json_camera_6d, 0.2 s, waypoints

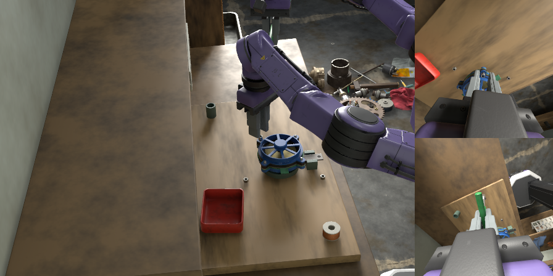R 162 -253 1540, 7 78 62, 98 6 -19, 11. L 121 -23 1432, 7 79 61, 67 -49 55, 21. Base. Camera 982, -7 -78 -62
{"right": {"position": [0.162, -0.253, 1.540], "rotation": [0.184, -0.618, 0.764, 0.980, 0.057, -0.190], "gripper": 0.011}, "left": {"position": [0.121, -0.023, 1.432], "rotation": [-0.738, -0.372, 0.563, 0.671, -0.494, 0.553], "gripper": 0.021}, "base": [0.000, 0.000, 0.000]}

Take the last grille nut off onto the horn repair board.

{"right": {"position": [0.162, -0.253, 1.539], "rotation": [0.184, -0.619, 0.764, 0.980, 0.058, -0.190], "gripper": 0.000}, "left": {"position": [0.122, -0.011, 1.440], "rotation": [-0.739, -0.375, 0.560, 0.670, -0.500, 0.549], "gripper": 0.021}, "base": [0.000, 0.000, 0.000]}
